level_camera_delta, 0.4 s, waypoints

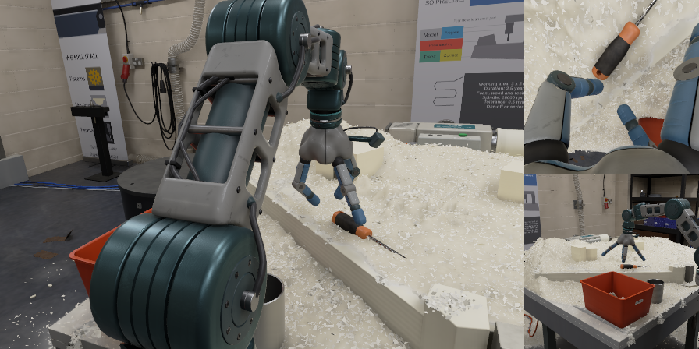R 119 298 738, 3 99 13, -94 7 -34, 35, tips 0 -29 155, 122 0 140, 0 25 154, -122 0 140. Camera 1274, -2 31 95, 100 5 0

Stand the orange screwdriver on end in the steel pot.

R539507499493484496515t500494502i501500499m500510503r498500499
